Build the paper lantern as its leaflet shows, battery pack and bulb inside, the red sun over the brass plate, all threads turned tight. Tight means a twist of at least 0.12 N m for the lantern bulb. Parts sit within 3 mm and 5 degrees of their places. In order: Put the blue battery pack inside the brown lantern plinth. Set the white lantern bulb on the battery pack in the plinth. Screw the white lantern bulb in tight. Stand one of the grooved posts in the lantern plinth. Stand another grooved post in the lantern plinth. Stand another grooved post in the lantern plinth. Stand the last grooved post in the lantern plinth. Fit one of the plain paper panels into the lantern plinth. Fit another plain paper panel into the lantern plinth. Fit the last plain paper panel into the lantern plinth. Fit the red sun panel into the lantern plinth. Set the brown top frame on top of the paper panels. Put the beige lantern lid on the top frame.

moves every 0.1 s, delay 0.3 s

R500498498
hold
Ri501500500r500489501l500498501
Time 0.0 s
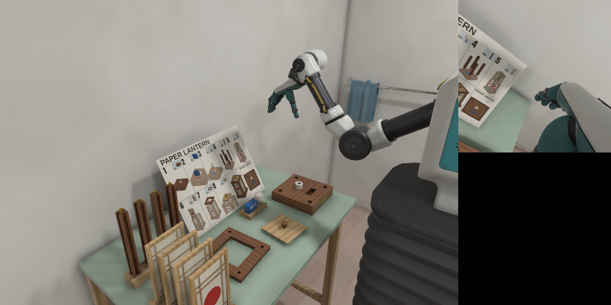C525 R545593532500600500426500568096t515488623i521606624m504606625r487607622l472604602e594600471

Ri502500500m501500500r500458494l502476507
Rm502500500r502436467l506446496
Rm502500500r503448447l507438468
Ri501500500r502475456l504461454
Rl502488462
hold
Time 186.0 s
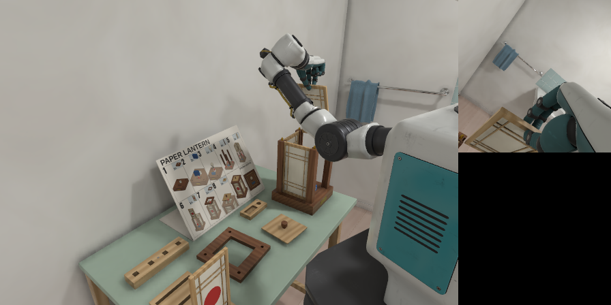C525 R565563515529591529559459570004t515536624i524555626m507555626r490543556l478542551e563577426

R503494499507503500500
R503496499506503500500
R502498499504502500500
hold
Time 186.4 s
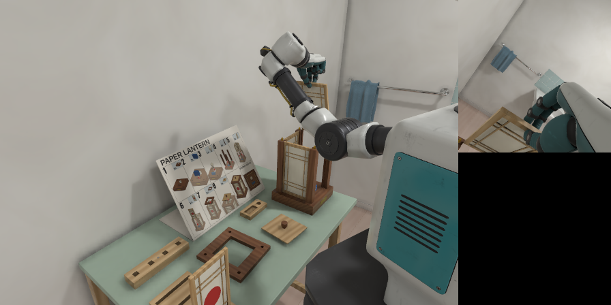C525 R565561515529590531560457568004t515536624i524555625m507555626r490543556l478542551e563577426

hold
R499498498
hold
R498499497
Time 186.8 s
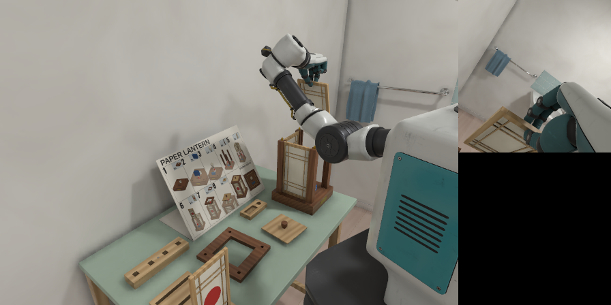C525 R566560515530588535562454564004t515536624i524555625m507555626r490543556l478542551e563578426

R497500496501501500500t502508498
R497501494
R496501494
R496501494500501500500
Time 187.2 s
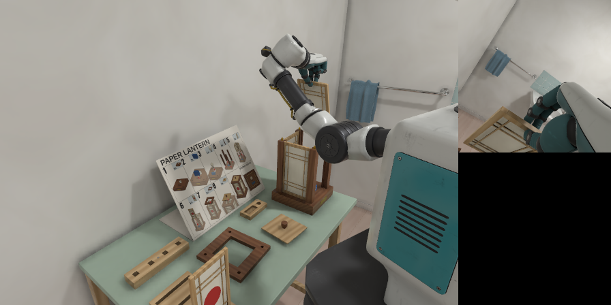C525 R566560515530588535562453564004t515536624i524555625m507555626r490543556l478542551e563578425

R496502494
R496502494
R496501494
R496500493
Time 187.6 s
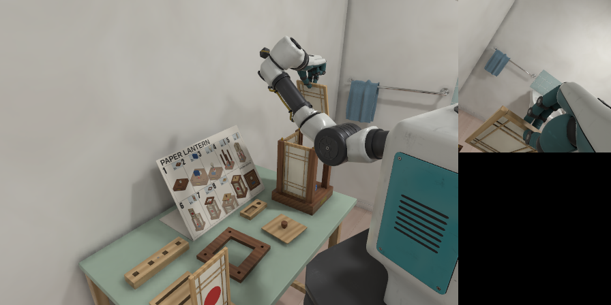C525 R565561514531588536563453562004t516536624i524555625m507555626r490543556l478542551e562579424

R499500495499500501500
R503500499498500501500
R505499502497499501500
R503498501497498500500
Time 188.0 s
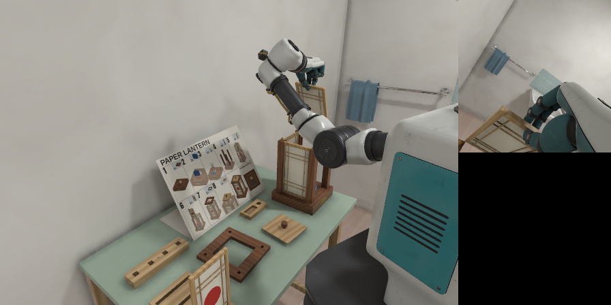C525 R564563512531588535563453562004t516536624i524555625m507555626r490543556l478542551e561581423

R500498500498497500500
R498498499498496499500
R499498500498496499500
R499498502497498500500
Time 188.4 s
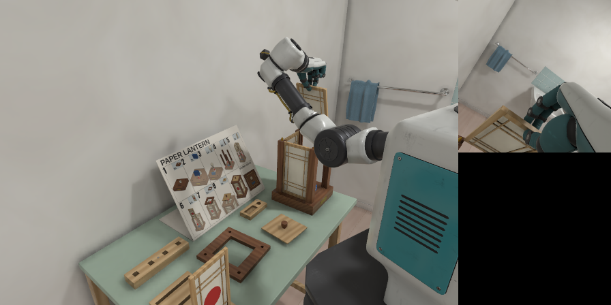C525 R565563513529590533563456565004t516536624i524555625m507555626r490543556l478542551e562580424

R500498504497500501500
R500498504
R501497502499500500500
R500497499
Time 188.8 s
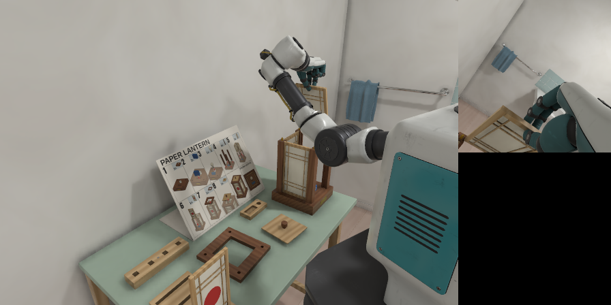C525 R564563513529591531559458569004t516536624i524555625m507555626r490543556l478542551e562579425

hold
hold
R502497503498501502500
R506496508496501504500
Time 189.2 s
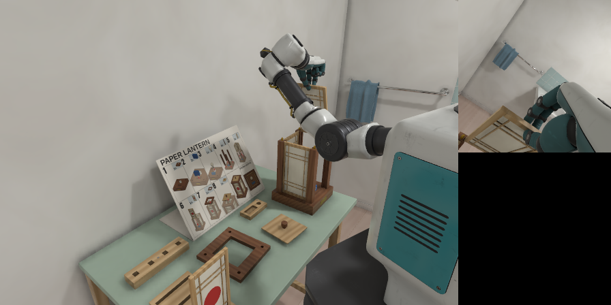C525 R565563515528592529560460569004t516536624i524555625m507555626r490543556l478542551e563577426

R513494516493501506500
R517496520490500508500
R520498523489500510500
R520503521489500511500
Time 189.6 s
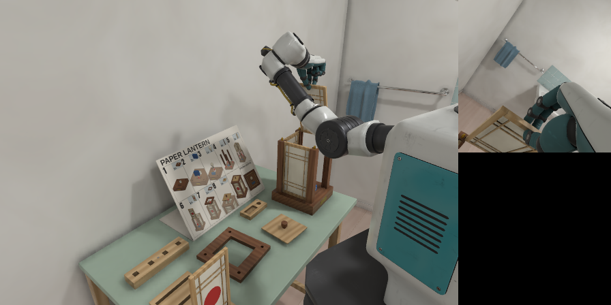C525 R566563516526593526561463570004t516536624i524555625m507555626r490543556l478542551e564574428

R516513517491500509500
R512523512493500506500
R506535507496500504500
R503544503t500509497
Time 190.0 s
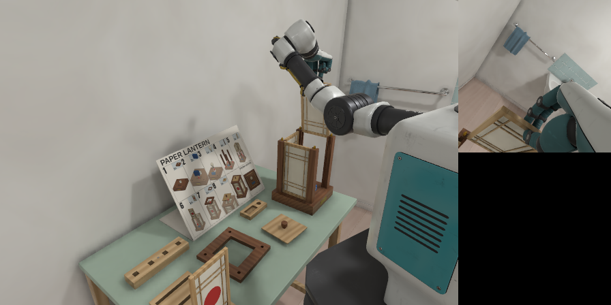C525 R572563524515598513565481574004t516536624i524555625m507555625r490543556l478542551e570562435

R500553499
R500556498
R500557498
R500556498
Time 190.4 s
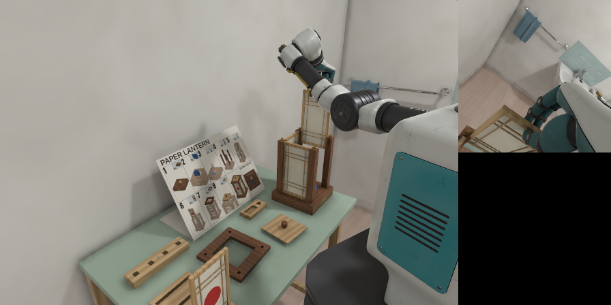C525 R576576528508600505566491575004t516536624i524555625m507555625r490543556l478542551e574564436

R500552498
R500544498
R499533498
R499521498
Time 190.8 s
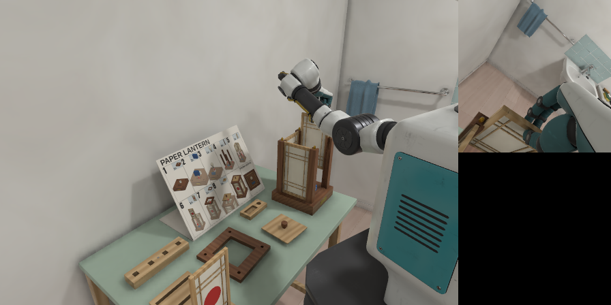C525 R576599528508600506566490575004t516536624i524555625m507555625r490543556l478542551e576578433

R499508498
R500502498
hold
hold
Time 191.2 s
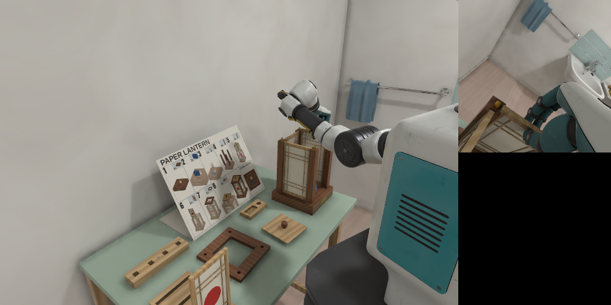C525 R576614528508599506566490575004t516536624i524555625m507555625r490543556l478542551e577585431

Rt500504499i499498499m500498499
Rt499500500i500499500m500499500
Rt500498500i500502500m500502500
Rt500496500i500504500m500504500
Rt500492500i501510500m500511500r500499502l500499501
Ri500509500r501497503l501497503
Rt500497500m499506500r500498506l500499504
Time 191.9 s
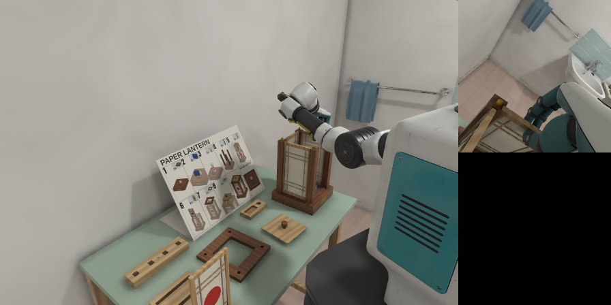C525 R576615528508599506566490575007t516534625i524556625m507556626r490543556l478542551e577585431

Ri499502500r500499504l500499503
Rr500500503l500501504
Rr500500502l501499504
Rr500500502l501499504
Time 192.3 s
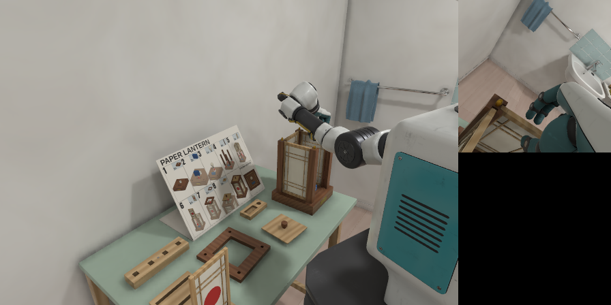C525 R576615528508599506566490575023t515528625i524565625m506566626r490540560l478540554e577585431

Rr500500502
Rr500500502
Rr500500502
R500497498r500500502
R500494498
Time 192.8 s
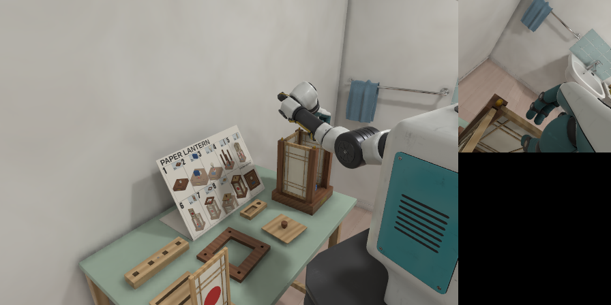C525 R576615528508599506566490575022t516528625i524565625m506566626r490540564l479539559e577585431

R500488498
R499481499
R500474496
R501468491
R502471483
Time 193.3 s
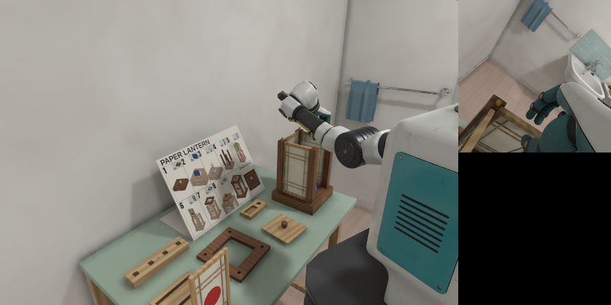C525 R576613528508599506566490575022t516528625i524565625m506566626r490540566l479539559e577585431

R504481475
R505490470
R505490471
R504488477
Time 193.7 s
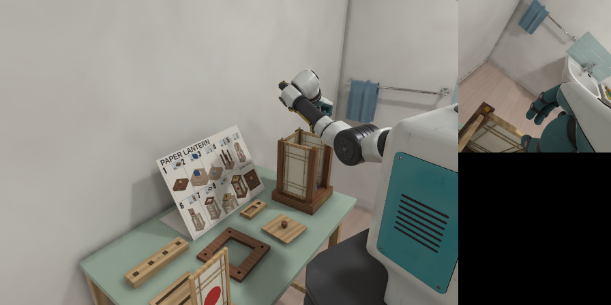C525 R576603526508599506566490574022t516528625i524565625m506566626r490540566l479539559e577584431

R502490484
R501494490
hold
hold
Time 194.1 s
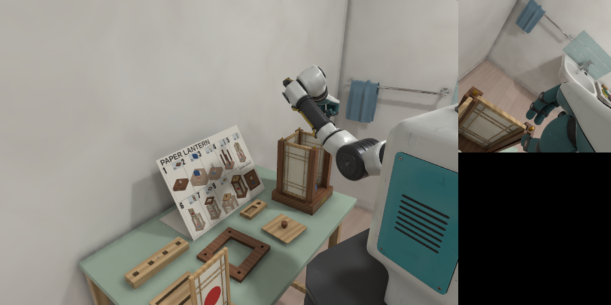C525 R578599516508599507566490574022t516528625i524565625m506566626r490540566l479539559e578592427

hold
B498501502
B494505510
B487511520
B479517532
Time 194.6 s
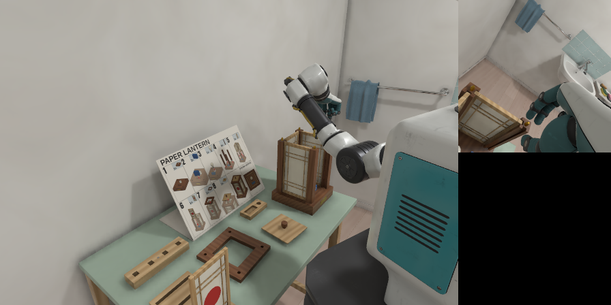C525 R578598514508599506566490575022t516528625i524565625m506566626r490540566l479539559e578593426

B471523542
B466527552
B460531560
B456534565
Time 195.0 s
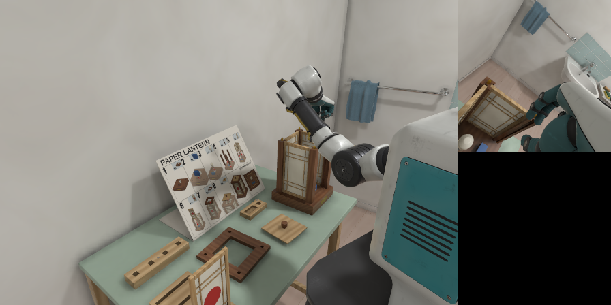C525 R569599509508600506562491578022t516528625i524565625m506566626r490540566l479539559e572594420

B452537571
B449538575
B449537575
R501498499 B449538575
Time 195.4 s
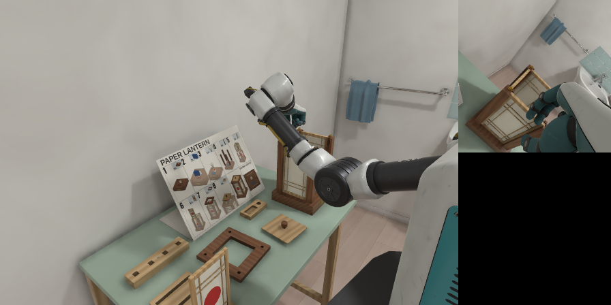C525 R538598485507599507549490587022t516528625i524565625m506566626r490540566l479539559e556594400

B451537573
B454535568
B457532563
B463529555
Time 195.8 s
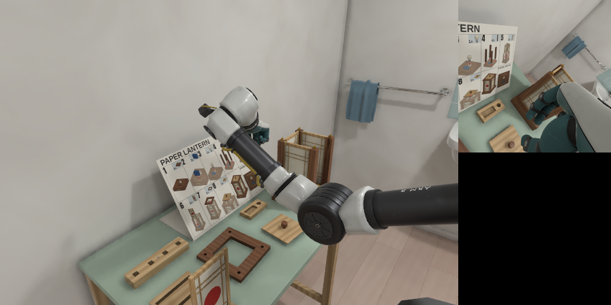C525 R504598450505599509529490595022t516528625i524565625m506566626r490540566l479539559e540593370

B469524547
B476519537
B483514526
B490509515
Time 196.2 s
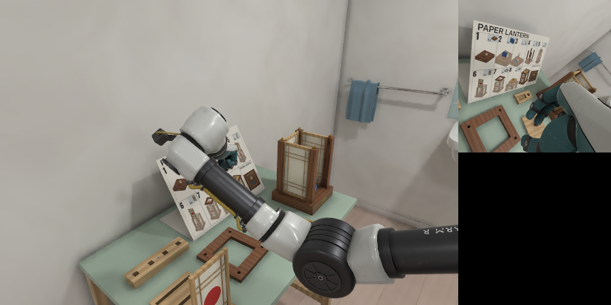C525 R483598414504599510511490599022t516528625i524565625m506566626r490540566l479539559e532593342

hold
hold
hold
hold
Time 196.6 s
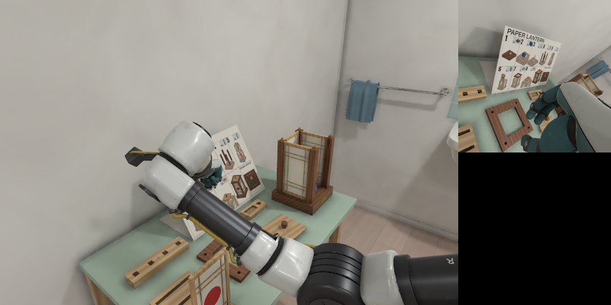C525 R475597396503599510503490599022t516528625i524565625m506566626r490540566l479539559e530593329

hold
hold
hold
hold
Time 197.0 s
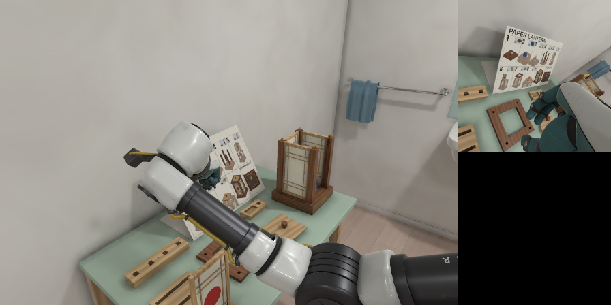C525 R475598398503600510503490599022t516528625i524565625m506566626r490540566l479539559e530593329

hold
hold
hold
R501499497500498500500
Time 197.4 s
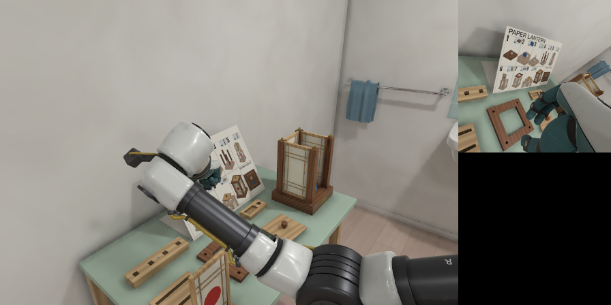C525 R475598397503599510503490599022t516528625i524565625m506566626r490540566l479539559e530593329

R502501495500496500500
R503504491499492500500
R503506488499489500500
R504508485498485500500
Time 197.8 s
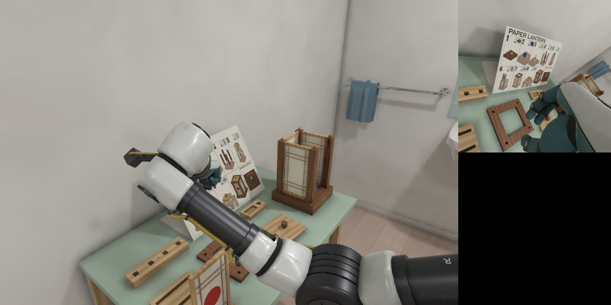C525 R475598397502599510503490599022t516528625i524565625m506566626r490540566l479539559e530593329

R505510483498482501500
R506511482498480501500
R506512481498480500500
R505511481498480499500
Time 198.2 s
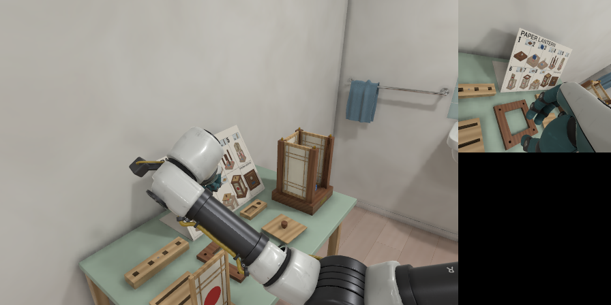C525 R476601393501600508489492599022t516528625i524565625m506566626r490540566l479539559e533599327

R505510481498480499500
R505509481497479500500
R505509481497479500500
R505508482498480499500
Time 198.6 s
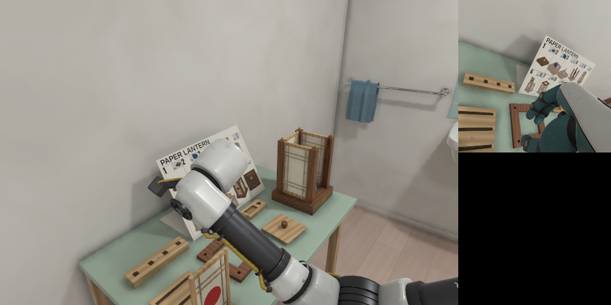C525 R478606386499600506463494593022t516528625i524565625m506566626r490540566l479539559e540607325

R504507483498482499500
R504508485498484499500
R503509488498487499500
R502509491499492499500
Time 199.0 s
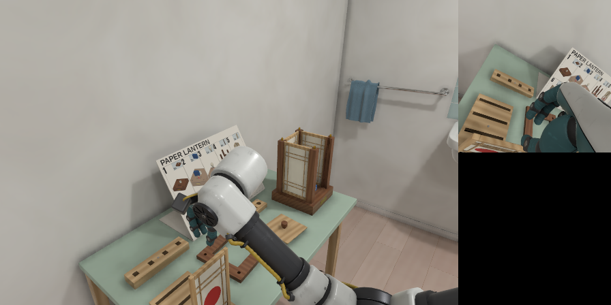C525 R479610379499600502439497579022t516528625i524565625m506566626r490540566l479539559e545613325

R501508494500496500500
hold
R501501498500499500500
hold
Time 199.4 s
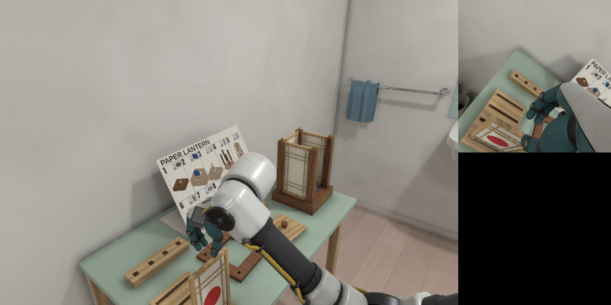C525 R480614375500600500426500567022t516528625i524565625m506566626r490540566l479539559e549615325

hold
hold
R501500499
R501502499
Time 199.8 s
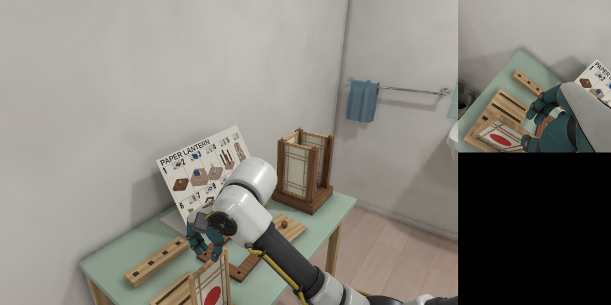C525 R480615374500600500424500566022t516528625i524565625m506566626r490540566l479539559e551616325

R501506500
R501509500
R501512499
R500512498t499505500i500495500m500495500
R500510498
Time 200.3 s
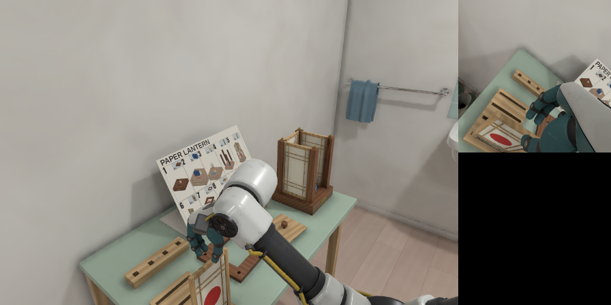C525 R480617375500600500425500566022t516528625i524565625m506566626r490540566l479539559e551617325

R500506499t500505500i500495500m500494500
Rt500505500i500495500m500494500
Rt500505500i500495500m500494500
Rt500505500i500495500m500494500
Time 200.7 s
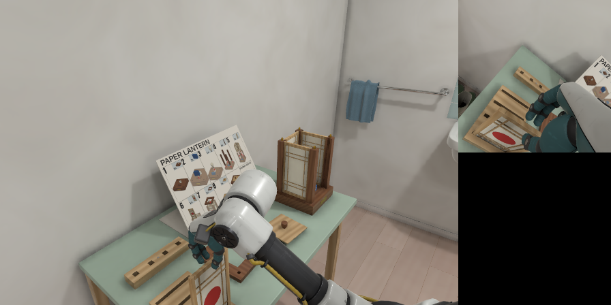C525 R480622375500600500424500566016t515532625i524562625m506562626r490540566l479539559e554619323

R501498498i500494500m500499500
Rt500502499i500498500m500498499
Rt501507498i499498499m500496498r500500499
Rt501512496i498496498m500494497r500500497l500500498
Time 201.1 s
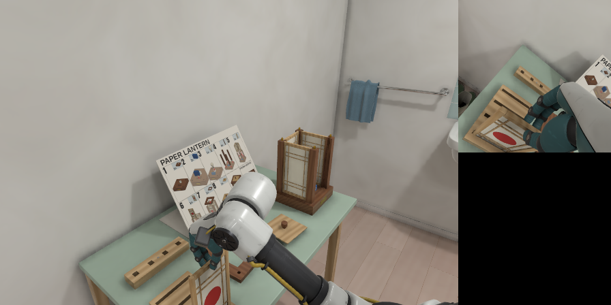C525 R480623375500600500425500566006t515536625i524557626m506556626r490540566l479539559e554619323

Rt501514495i498495497m500494497l501500497
Rr500500497
Rt501513496i499494498m499493497r500500497l501501497
Rr500500497
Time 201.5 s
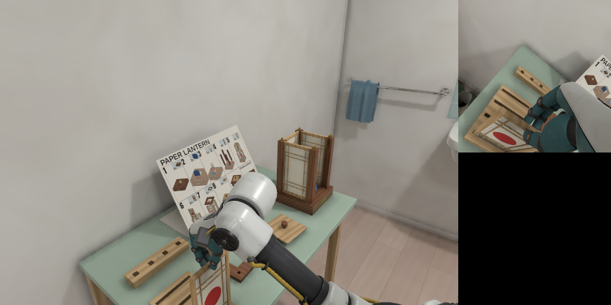C525 R480623375500600500425500566004t515536625i524556626m506555626r490540565l479539559e554619323

R500496499t501511496r500500497l500500498
R500494499t501511496m500494497r500500497l500500498
R500489499i499495498l500500498
R501484498t501511497m500495498r500501498l500501498
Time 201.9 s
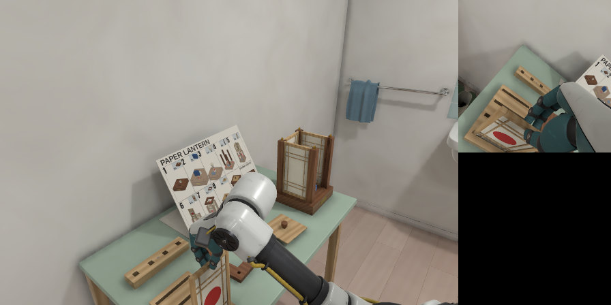C525 R480623375500600500425500566004t515537624i523556626m506555626r490540561l479540555e554619323

R501478498r500501498l500501498
R501474498
R500472499r499501499l500501499
R501472499499500500500t501510497
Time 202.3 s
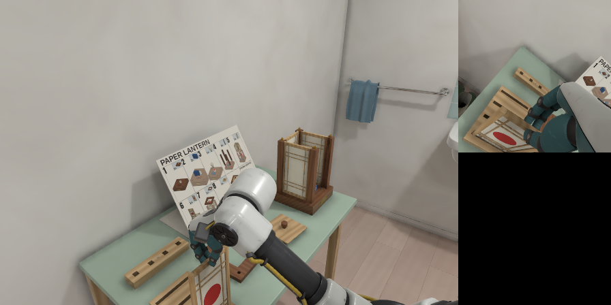C525 R480620375500600500425500566004t515537624i523555625m506555625r490540558l479540553e553618324

R501476499r500501499
R501481499
R500489498
R500493498r499502499
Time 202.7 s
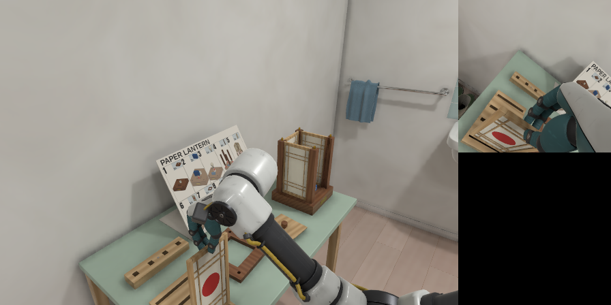C525 R480610375500600500425500566004t515537625i523556625m506555626r490541557l478541551e548614326

hold
R501498499
hold
B500499499
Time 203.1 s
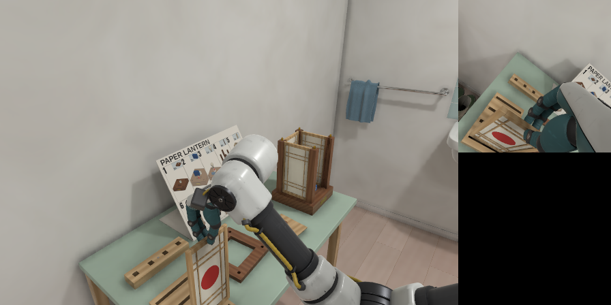C525 R480606375500600499425501566004t515537625i523556625m506555626r490542556l478541551e546612327

B503494492
B507484480
B512472464
B516461450
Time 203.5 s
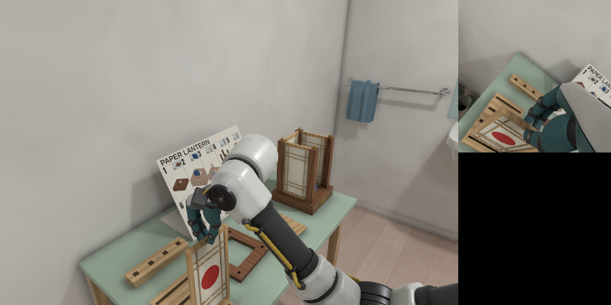C525 R481606375500600499425501566004t515537625i523556625m506555626r489543556l478541551e546612328

B519452439
B522445430
B523441424
B523440423
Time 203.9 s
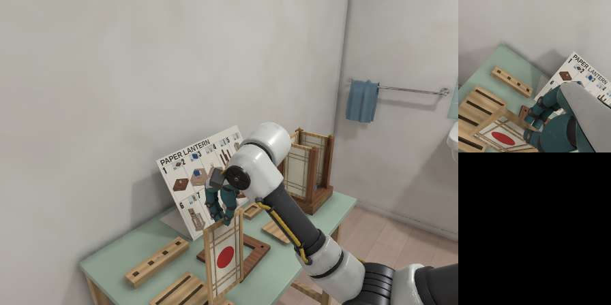C525 R491605393500600500431500572004t515537625i523555625m506555626r489543556l478541551e553612341

B522440424
B521444429
B518452438
R498497496501500500500 B515461450
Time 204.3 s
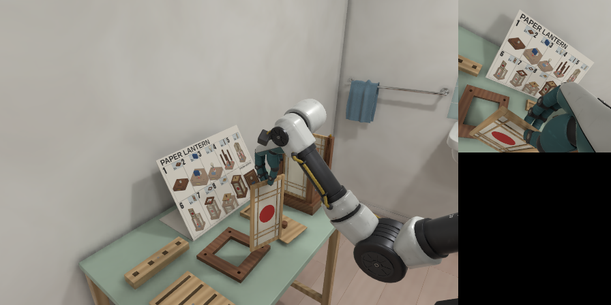C525 R523606435500600499447501585004t515537625i523555625m506555626r489543556l478541551e572612370

B512470462
B508482477
R498498497i500496499
hold
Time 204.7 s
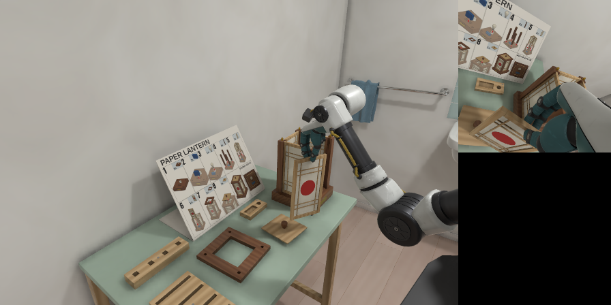C525 R558606464499600499463501593004t515537625i523555625m506555626r489543556l478541551e594612391

hold
hold
hold
hold
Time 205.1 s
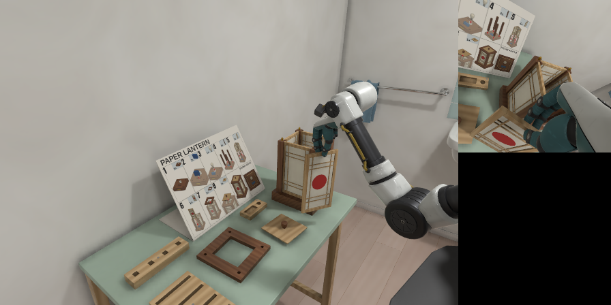C525 R566606469499600500467500594004t515537625i524556626m506555626r489543556l478541551e598612395

hold
hold
hold
R502494499501499500500
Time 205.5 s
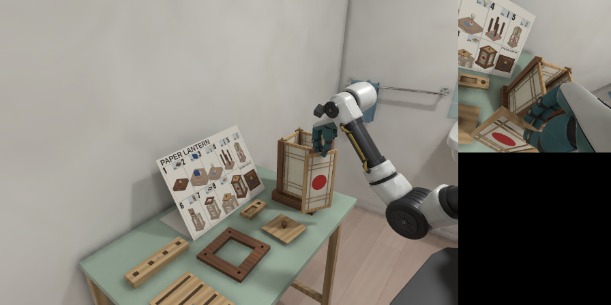C525 R566606469500600500467500594004t515537625i524556626m506555626r489543556l478541551e599612396

R505489501502498501500
R510480503503497502500
R514472504504495502500
R520461505506493503500
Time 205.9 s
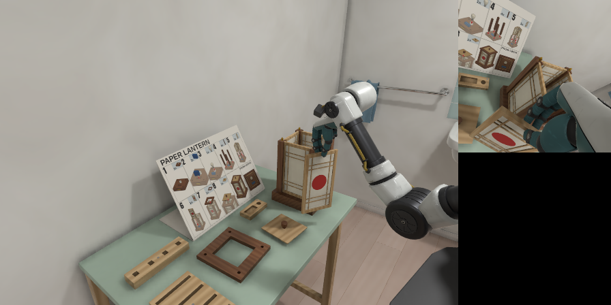C525 R566605469500600500467500594004t515537625i524556626m506555626r489543556l478541551e599612396

R523454505507491504500
R525448505508490505500
R526448505507490505500
R526447504507491505500
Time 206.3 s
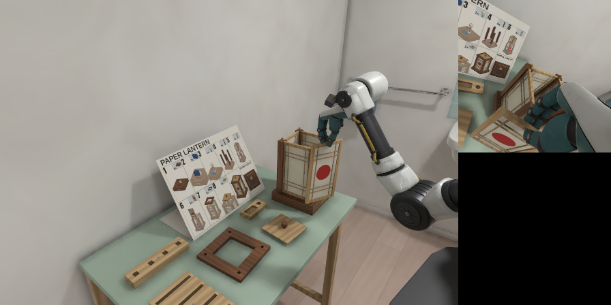C525 R571596472497600505461494592004t515537625i524556626m506555626r489543556l478541551e606609402

R525448504507491505500
R523448504507490506500
R523448506507489507500
R521451514508488508500
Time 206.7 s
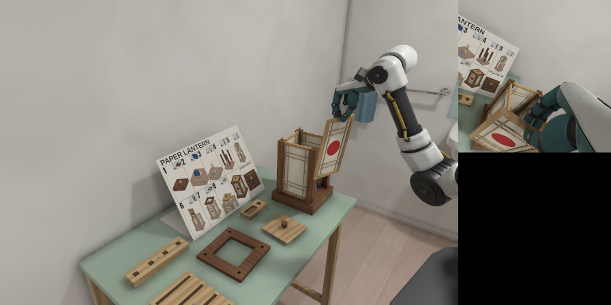C525 R581577475489598514450482585004t515537625i524556626m506555626r489543556l478541551e623600413

R517458525508488509500
R508477537508489509500
R500496543506491508500
R495513536504494505500
